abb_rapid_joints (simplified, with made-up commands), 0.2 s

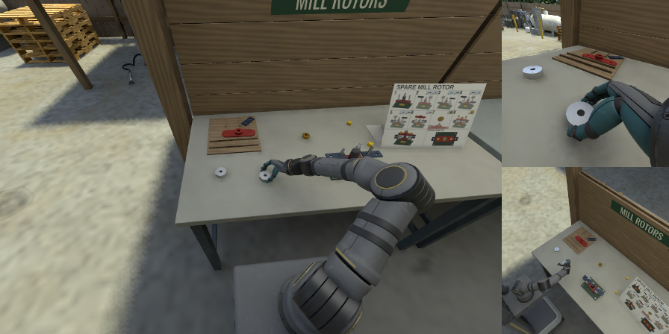R joints 56 57 50 103 27 20 -50, 534 36 17, -11 60 -79, 98 18 0, 47, tips 13 8 105, 18 67 106, 4 68 106. Torso joints 550. Base. Head -6 49. Camera 18 151 670, 66 -6 -75, -10 -100 0
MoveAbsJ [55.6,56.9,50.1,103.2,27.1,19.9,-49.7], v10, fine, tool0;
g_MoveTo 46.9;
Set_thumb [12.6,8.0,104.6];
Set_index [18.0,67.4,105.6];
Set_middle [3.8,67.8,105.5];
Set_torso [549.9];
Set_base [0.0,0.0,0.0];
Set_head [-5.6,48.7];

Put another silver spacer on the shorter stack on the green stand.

MoveAbsJ [55.6,56.8,50.1,103.2,27.1,19.9,-49.7], v10, fine, tool0;
g_MoveTo 28.0;
Set_thumb [15.7,45.8,94.4];
Set_index [16.8,45.2,100.6];
Set_middle [3.8,56.3,102.3];
Set_base [0.1,0.0,0.0];
Set_head [-5.8,48.6];
